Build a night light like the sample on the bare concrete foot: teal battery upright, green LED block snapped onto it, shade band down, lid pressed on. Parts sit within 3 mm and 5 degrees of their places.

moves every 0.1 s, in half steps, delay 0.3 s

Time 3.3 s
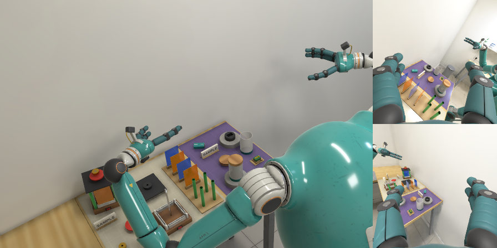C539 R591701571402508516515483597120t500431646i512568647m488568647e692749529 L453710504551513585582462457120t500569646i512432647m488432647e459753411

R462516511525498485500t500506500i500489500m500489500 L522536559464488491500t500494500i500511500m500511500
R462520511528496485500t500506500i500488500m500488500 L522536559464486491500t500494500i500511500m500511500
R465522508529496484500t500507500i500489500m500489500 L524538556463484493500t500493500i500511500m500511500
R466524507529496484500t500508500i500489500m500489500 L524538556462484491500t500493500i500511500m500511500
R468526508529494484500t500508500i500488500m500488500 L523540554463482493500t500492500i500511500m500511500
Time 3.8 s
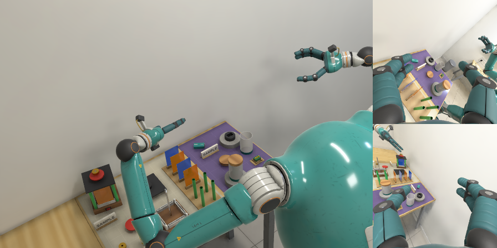C539 R582703573403516517510462592091t500443646i512551647m488551647e691742536 L459719519546535582581446478091t500557646i512449647m488449647e453743413

R466528510529494484500t500509500i500488500m500488500 L520542555463478493500t500491500i500512500m500512500
R468530508528494485500t500509500i500488500m500488500 L520544552464476494500t500491500i500512500m500512500
R469530507528494485500t500509500i500488500m500488500 L520542552464476494500t500491500i500506500m500506500
R471530508528492482500t500511500i500494500m500494500 L521544553464476494500t500490500i500506500m500506500
R471532508528492482500t500512500i500494500m500494500 L521546553466474495500t500489500
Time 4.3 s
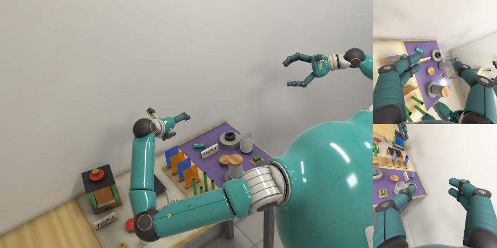C539 R573710576405526518498437578063t500455646i512534647m488534647e688736543 L465731533536559572577438512063t500545646i512465647m488465647e446729422

R471534508526492484500t500512500 L520548552466472498500t500495500i500502500m500502500
R472532507526490484500t500503499i500496499m500496499 L520548552466470498500t500493498i500508498m500508498
R472532507528490482500t500510497i500491497m500491497 L521548550466468498500t500496500i500501500m500501500
R472534507528490482500t500503499i500499499m500499499 L520550549466466501500t500493498i500505499m500505499
R472534507526488484500t500511498i500494499m500494499 L520550549468466502500t500485497i500509498m500509498
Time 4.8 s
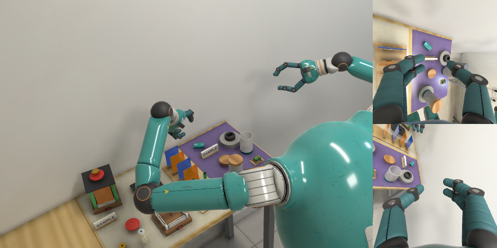C539 R565719578409536520482421559036t500471646i512524647m488524647e685730549 L470744547523579556568445549043t500533646i512472647m488472647e445724443

R473534508525488482500t500500501i500504501m500504501 L520552549469466504500t500499500i500498500m500498500
R475534506525488482500i500504501m500504501 L518554548469464507500
R473532505525488482500 L518554545471462508500
R476532505525486482500 L515556542472462509500
R476530505525486482500 L514556538473464511500
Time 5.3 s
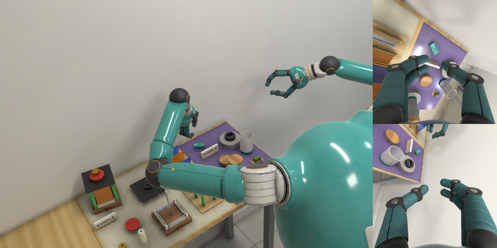C539 R558728580413545520465414537023t500479644i512519645m488519645e678727555 L475757559510593536550464579024t500521644i512480645m488480645e452724468

R479528505522488485500 L512552534476466511500
R482524505521488487500 L509546525481470512500
R486520503518490487500 L505540515485476510500
R489516503514490488500 L502532510489480509500
R490514502512490490500 L500518506495488506500
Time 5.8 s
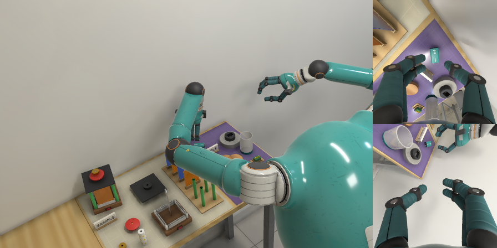C539 R551737581418554522447416510031t500475645i512523646m488523646e670728561 L479773570492599509518492598036t500527645i512474646m488474646e467724490

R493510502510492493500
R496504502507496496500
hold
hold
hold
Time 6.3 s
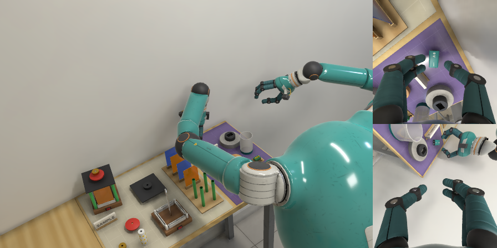C539 R548741582422558522439421495031t500475645i512523646m488523646e666728563 L479778571486599501507500600036t500527645i512474646m488474646e475724497

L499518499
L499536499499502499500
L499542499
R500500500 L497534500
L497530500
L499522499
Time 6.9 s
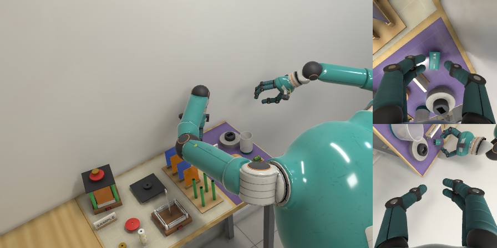C539 R548741582422559522439421494031t500475645i512523646m488523646e665728564 L479782571486599500507501600036t500527645i512474646m488474646e475726497

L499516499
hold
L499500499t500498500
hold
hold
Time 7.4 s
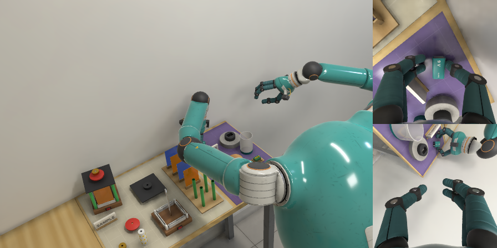C539 R548741582422559522439421494031t500475645i512523646m488523646e665728564 L478789571487599500508501600038t500529645i512474646m488474646e476729497

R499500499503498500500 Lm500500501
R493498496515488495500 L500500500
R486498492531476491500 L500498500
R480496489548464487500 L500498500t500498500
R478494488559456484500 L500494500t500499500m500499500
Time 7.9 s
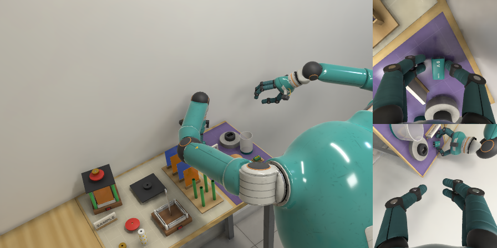C539 R548741582422559522439421494031t500475645i512523646m488523646e665728564 L478789571487599500508501600037t500528645i512474646m488474646e476729497

R480492489563452483500 L503484500t500501500
R483490492563452483500 L504472501501498499500t500501500
R486490492565452481500 L507458504e502488504
R484492491565452481500 L509452505500496500500
R484492491565452481500 L510468507499494499500
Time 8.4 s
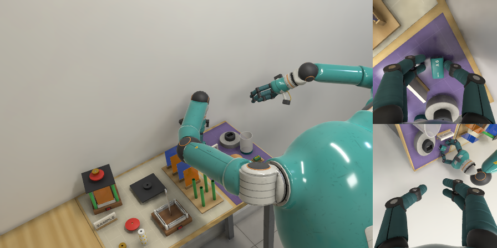C539 R543740579422559522441444442031t500475645i512523646m488523646e661724567 L479788571487599500508501600036t500527645i512474646m488474647e476728497

R486494492563452483500 L506490508499492499500
R486494492565450481500 L502500507500494500500
R486494492565450481500
R484494493565452481500
R483496492565452481500
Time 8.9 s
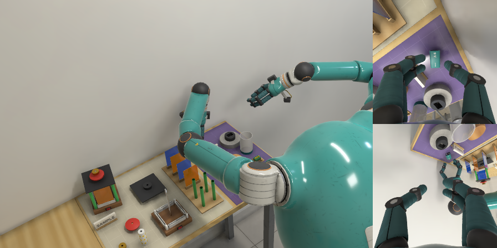C539 R539737577422558523473501404031t500475645i512523646m488523646e658718569 L480779572488599500503501600037t500528646i512474646m488473647e477725499

R484498491565452481500
R484498491565452481500
R481500491565450481500
R478504488565450481500
R477510487563452483500
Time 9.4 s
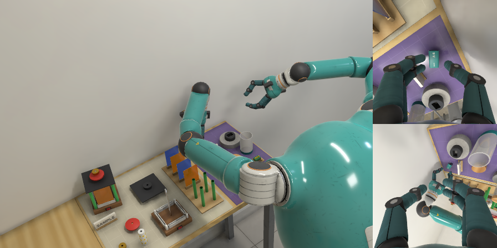C539 R534736575422559523520558421031t500475645i512523646m488523646e654712571 L480779573487599500502500600037t500528646i512474646m488473647e477725499

R477514487559456484500
R477518489549464486500
R478518488538472489500
R487512493522484494500
R496504499508494497500
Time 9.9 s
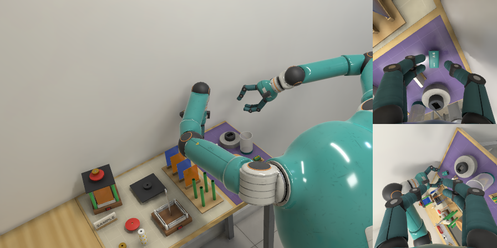C539 R529738572422558523555581481031t500475645i512523646m488523646e648709573 L480779573487599500502500600037t500528646i512474646m488473647e477725499

hold
hold
L500516500500494500500
L499532499500488500500
L499538499500490500500
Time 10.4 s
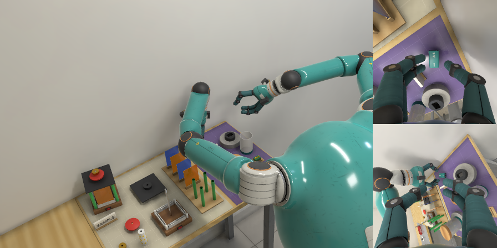C539 R526741570422559523561579505031t500475645i512523646m488523646e644709574 L480779573487599500502500600037t500528645i512474646m488473647e477725499

L497532500
L497528497500498500500
L499522499
hold
L500504500
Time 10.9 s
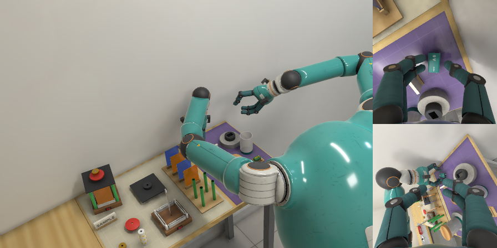C539 R526741570422559523561579504031t500475645i512523646m488523646e644709574 L480786572487599499496501600037t500528646i512474646m488473647e479728499

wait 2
Lt500496500i500503500m500505500
Lt500495500i500504500
Lt500495500i500504500m500505500
Lt500495500i500504500m500505500
Lt500495500i500504500m500505500
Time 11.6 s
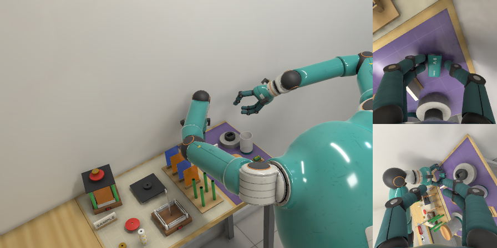C539 R526741570422559523561579504031t500475645i512523646m488523646e644709574 L480789572487599499495501600036t500527645i512474646m488474647e479729499

Lt500495500i500504500m500505500
Lt500499500i500504500m500505500
Lt500497499i500502500m500503499
Lt500491496i500506498m500507497
Lt500485494i500509497m500511496
